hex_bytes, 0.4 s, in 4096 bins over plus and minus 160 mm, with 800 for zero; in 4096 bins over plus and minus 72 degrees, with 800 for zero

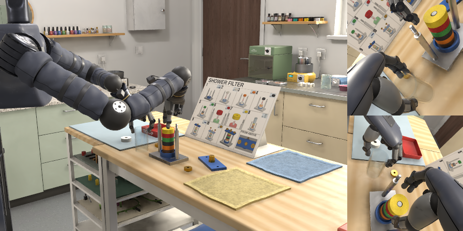R -29 375 1474, -14 99 -1, -8 0 100, 57, tips 15 11 124, 23 83 125, 6 83 125, -10 40 66, -22 39 60. L -140 428 1577, 0 100 0, -97 0 -23, 50, tips 15 -14 124, 23 -79 125, 6 -79 125, -10 -42 56, -22 -42 51. Base. Camera 1370, 0 23 97, 100 2 0

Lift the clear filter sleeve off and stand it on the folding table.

8008008008008008006748008008008008008008008008008008008008008008007FE7F976D7FF8008075C47F98A080780677A802800782804800800800800800800800800800
